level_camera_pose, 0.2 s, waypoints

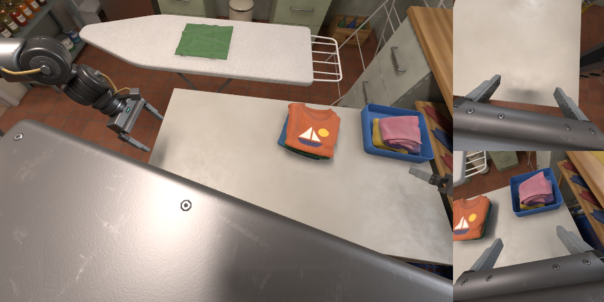R 573 504 172, 13 76 63, 98 0 -21, 110. L -237 535 327, 49 86 -10, -21 0 -98, 110. Base. Camera 1479, 0 90 44, 100 0 0
R643626293513576563598500479110 L441634332549586490479500402110 B500500500

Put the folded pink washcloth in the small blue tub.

done
